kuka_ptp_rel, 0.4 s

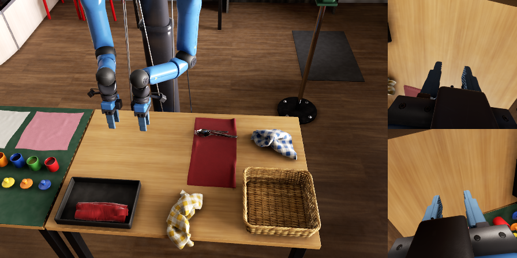R joints -23 1 111 -4 -102 -69, 447 -77 123, 19 1 -98, 98 2 19, 43. L joints -26 2 110 -6 -102 -65, 444 61 121, 19 1 -98, -98 -2 -19, 40. Torso joints 732. Base. Camera 1430 468 1156, -68 -13 -72, -16 99 -3

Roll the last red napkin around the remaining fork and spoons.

R: PTP_REL {A1 -5.69, A2 -8.62, A3 6.24, A4 1.28, A5 -3.02, A6 6.55}
R: GRIP(38.5)
L: PTP_REL {A1 -4.23, A2 -8.84, A3 6.61, A4 2.41, A5 -2.77, A6 4.57}
L: GRIP(36.6)
